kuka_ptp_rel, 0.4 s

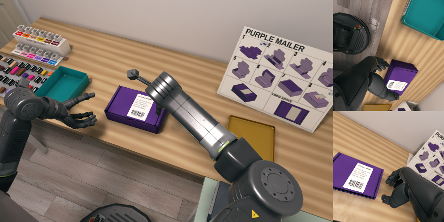R joints 73 22 -84 92 49 -72 75, 507 0 155, -14 15 -98, 99 4 -14, 34, tips 15 22 124, 21 71 125, 4 72 125, -12 72 122, -27 74 109. L joints -6 8 5 136 19 -96 166, 388 225 149, 89 -32 -31, 29 -13 95, 83, tips 15 2 125, 21 -96 126, 4 -96 125, -13 -96 121, -28 -95 107. Torso joints 374. Base. Camera 145 -217 754, 49 27 -83, 51 -86 2

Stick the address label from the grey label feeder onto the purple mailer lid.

R: PTP_REL {A1 0.33, A2 3.63, A3 1.13, A4 1.47, A5 1.57, A6 0.40, A7 -2.53}
R: GRIP(72.1)
R: SET_thumb({thumb_x -0.2, thumb_y -22.7, thumb_z 0.0})
R: SET_index({index_x 0.0, index_y 22.0, index_z 0.1})
R: SET_middle({middle_x 0.0, middle_y 22.1, middle_z 0.1})
R: SET_ring({ring_x 0.0, ring_y 21.0, ring_z 0.1})
R: SET_little({little_x 0.0, little_y 17.8, little_z -0.8})
L: PTP_REL {A1 -0.01, A2 0.01, A3 0.04, A4 -0.02, A5 0.05, A6 0.02, A7 -0.02}
L: GRIP(83.1)
